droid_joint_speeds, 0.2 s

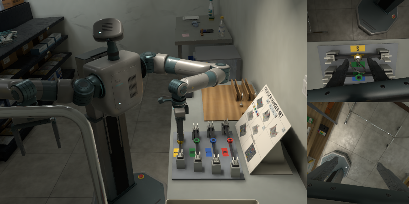R joints 62 124 -43 129 -64 97 -135, 221 -567 283, 0 0 -100, -54 -84 0, 128. L joints 87 20 -82 119 90 -97 -37, 469 18 127, 0 0 -100, -70 72 0, 60. Torso joints 697. Base. Camera 1255 -946 974, -62 63 -47, 74 67 -8

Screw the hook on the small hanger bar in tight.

[-0.04, 0.00, 0.12, -0.05, 0.06, 0.07, -0.01, 0.00, 0.14, 0.00, -0.06, -0.02, 0.12, 0.08, 2.05, 0.53, -0.035, 0.000, 0.000, 0.00]
